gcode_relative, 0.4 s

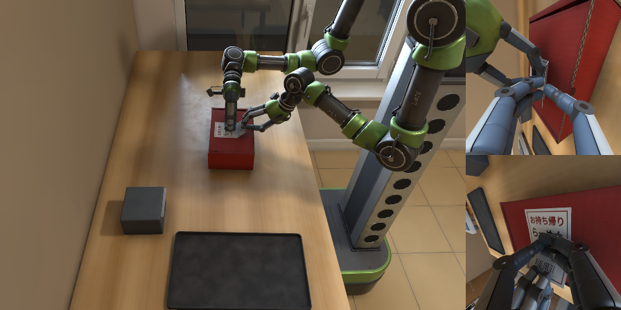R 503 1 90, 4 58 -82, -6 -81 -58, 0, tips 0 -6 144, 12 1 145, -12 0 145. L 449 7 104, 84 -6 -54, -54 4 -84, 0, tips 0 8 145, 12 -6 146, -12 -6 147. Base. Camera 568 947 928, -6 -69 -72, -100 5 3

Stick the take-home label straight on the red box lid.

T1 M100 (thumb) 0.0 -1.0 -0.6
T1 M100 (middle) 0.0 0.9 -0.1
T2 M100 (thumb) 0.0 8.2 3.3
T2 M100 (index) 0.0 -6.1 2.0
T2 M100 (middle) 0.0 -8.6 3.3
